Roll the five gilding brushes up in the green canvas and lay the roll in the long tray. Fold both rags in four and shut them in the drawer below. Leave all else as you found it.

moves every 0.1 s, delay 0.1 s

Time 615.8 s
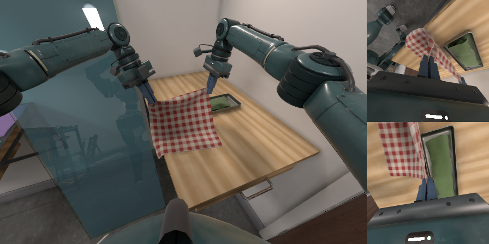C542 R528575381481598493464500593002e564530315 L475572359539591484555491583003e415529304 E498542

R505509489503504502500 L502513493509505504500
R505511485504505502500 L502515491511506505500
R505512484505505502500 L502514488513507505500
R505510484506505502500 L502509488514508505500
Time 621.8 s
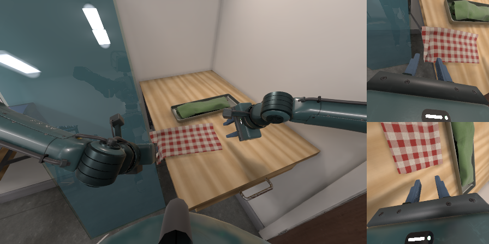C542 R543594348475587543484452586036e620537286 L473590323514574566599487494041e396523291 E498542

R500492507482501496500 L489486505496511501500e477486472
R500491507484501496500 L489486504496510501500e480486473
R500493506487501496500e482490517 L491488503497508501500
R499494504490501497500 L494491503498506501500
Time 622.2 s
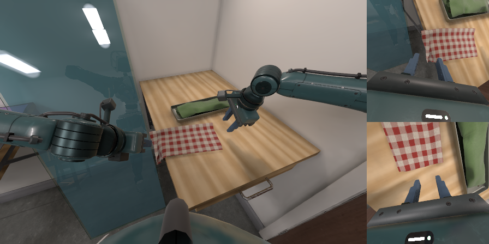C542 R543590351481596523482474595039e613532294 L469584324522578559597488480044e387517280 E498542

L497496501
hold
R501500500500500500500 L500500500500501500500
hold
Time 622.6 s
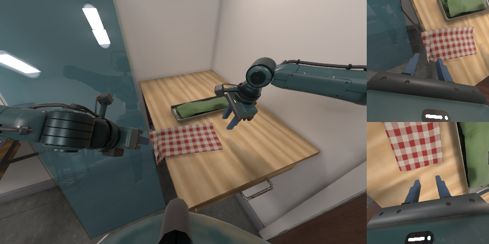C542 R543590352483597518482479596039e611531296 L468583325523578558597488477044e386517278 E498542

R500500501
L500501500
L500501499500503502500
L500502499500507504497
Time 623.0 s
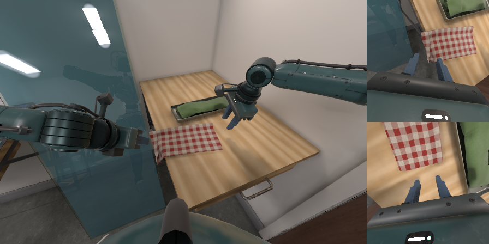C542 R543590352483597518483479596039e611531296 L468583325524578557596489475044e386517278 E498542

L501503499501511506500
L501504500502514508500
L501504499502515509500
L501504499502516510500e504492501
